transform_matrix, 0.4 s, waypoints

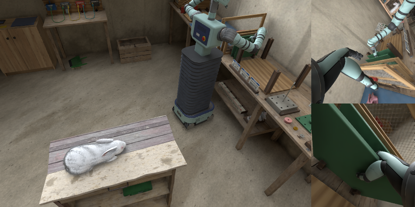R 539 -99 168, 0 -4 -100, 20 98 -4, 8, tips 13 28 104, 17 48 105, 3 49 105. L 357 258 464, 17 -30 -94, -47 81 -34, 81, tips 13 10 103, 18 -89 104, 3 -89 105. Base. Camera -1283 -1410 1241, 32 63 -71, 89 -45 0
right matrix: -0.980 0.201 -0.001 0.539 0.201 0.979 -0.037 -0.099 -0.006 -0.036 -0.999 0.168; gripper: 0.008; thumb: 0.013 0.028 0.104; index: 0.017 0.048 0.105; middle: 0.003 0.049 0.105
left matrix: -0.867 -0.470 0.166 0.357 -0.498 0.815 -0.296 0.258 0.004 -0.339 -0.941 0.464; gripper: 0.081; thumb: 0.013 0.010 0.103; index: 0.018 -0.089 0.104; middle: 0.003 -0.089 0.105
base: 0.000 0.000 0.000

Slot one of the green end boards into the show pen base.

right matrix: -0.979 0.202 -0.003 0.540 0.202 0.978 -0.046 -0.100 -0.007 -0.045 -0.999 0.202; gripper: 0.000; thumb: 0.016 0.054 0.092; index: 0.016 0.026 0.094; middle: 0.004 0.037 0.099
left matrix: -0.867 -0.470 0.166 0.359 -0.498 0.815 -0.295 0.257 0.003 -0.338 -0.941 0.464
